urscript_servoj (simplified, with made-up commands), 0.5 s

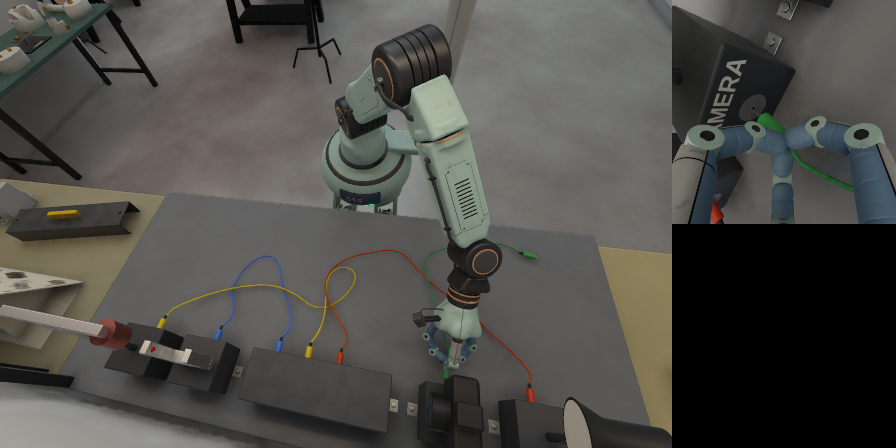R joints -33 30 103 92 -28 113, 561 263 40, 67 -5 -74, -74 6 -68, 1, tips 0 -6 130, 9 3 134, -9 3 133. Torso joints 205. Base. Camera 683 114 753, -51 -18 -84, -18 98 -9
servoj([-0.5823, 0.5171, 1.7894, 1.6143, -0.4968, 1.9673])
rq_move(254)
set_thumb([0.000, -0.006, 0.130])
set_index([0.009, 0.003, 0.134])
set_middle([-0.009, 0.003, 0.133])
set_torso([0.205])
set_base([0.000, 0.000, 0.0000])

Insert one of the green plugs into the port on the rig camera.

servoj([-0.5673, 0.5370, 1.7461, 1.6492, -0.4871, 1.9166])
rq_move(236)
set_thumb([0.000, 0.007, 0.120])
set_index([-0.014, -0.008, 0.111])
set_middle([0.014, -0.008, 0.112])
set_base([0.000, 0.000, -0.0002])
